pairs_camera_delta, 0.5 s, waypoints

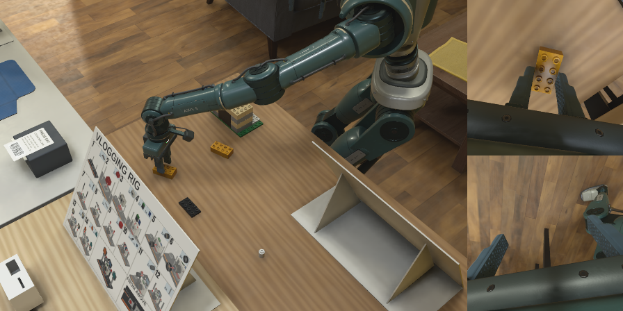R 276 -552 1955, 1 68 74, 89 33 -31, 110. L -202 26 1486, 1 68 74, -39 68 -62, 31. Base. Camera 1144, 0 -68 -73

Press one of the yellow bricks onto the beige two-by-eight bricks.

R: position x=+0 y=+0 z=+0 rotation rx=-0.1 ry=+0.0 rz=+0.1 | L: position x=-1 y=+4 z=+4 rotation rx=+0.0 ry=+0.0 rz=+0.7 | base forward=+0 left=+0 turn_left=+0.0
